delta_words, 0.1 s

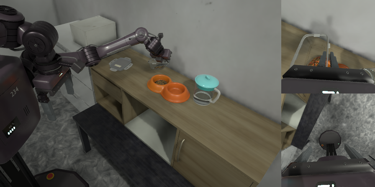R -238 415 462, 0 100 0, -17 0 -99, 110. L 158 612 1066, 44 73 52, 86 -17 -49, 12. Camera 1537, 0 63 77, 100 -1 0

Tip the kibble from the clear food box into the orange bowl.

R right 0 tipaway 0 L right 17 up 9 near 24 tipnear 5 ccw 8 tipright 2 close 12
